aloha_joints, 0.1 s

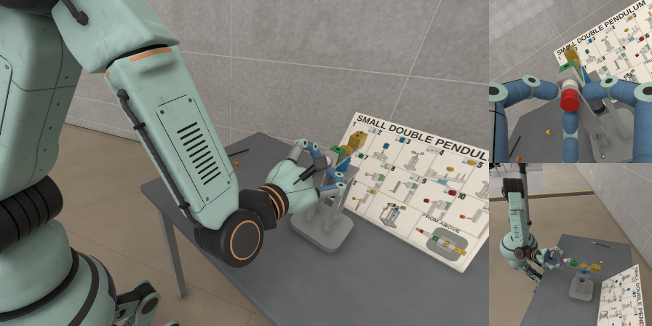R joints 56 19 129 126 82 -4, 429 -318 276, 100 -3 0, -1 -50 -87, 30, tips 0 -23 133, 20 11 132, -20 11 132. Torso joints 183. Base. Camera 38 -462 529, 61 56 -56, 69 -72 4
[0.982, 0.335, 2.252, 2.202, 1.429, -0.071, 0.21, 0.000, -0.023, 0.133, 0.020, 0.011, 0.132, -0.020, 0.011, 0.132, 0.183, 0.000, 0.000, 0.000]

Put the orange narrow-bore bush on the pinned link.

[1.019, 0.325, 2.285, 2.172, 1.458, -0.079, 0.22, 0.000, -0.023, 0.133, 0.021, 0.012, 0.132, -0.020, 0.012, 0.132, 0.183, 0.000, 0.000, 0.000]
